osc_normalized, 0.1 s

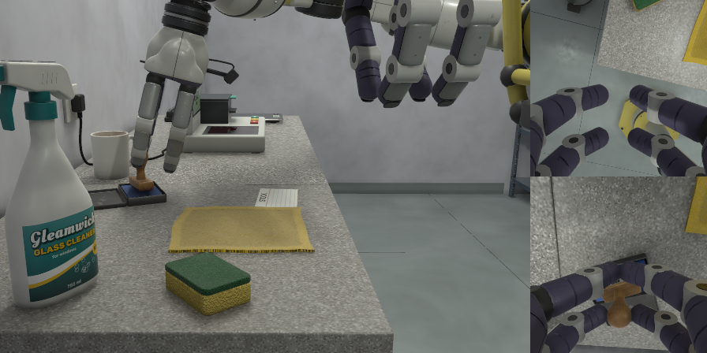R 869 -18 79, 25 3 -97, -12 99 0, 0, tips 29 -10 234, 29 13 234, -29 27 234, -29 -26 235. L 523 427 251, 0 0 -100, 21 -98 0, 24, tips 29 25 235, 29 -25 235, -29 -25 235, -29 25 235. Camera 677 996 291, -1 -97 -24, -100 1 0

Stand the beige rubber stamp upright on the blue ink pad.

[0.000, 0.000, -0.013, 0.000, -0.006, -0.007, 1.00, 0.000, 0.000, 0.000, 0.000, 0.000, 0.000, 0.000, 0.000, 0.000, 0.000, 0.000, 0.000, 0.000, 0.000, 0.000, 0.000, 0.000, 0.000, 0.77, 0.000, 0.000, 0.000, 0.000, 0.000, 0.000, 0.000, 0.000, 0.000, 0.000, 0.000, 0.000]
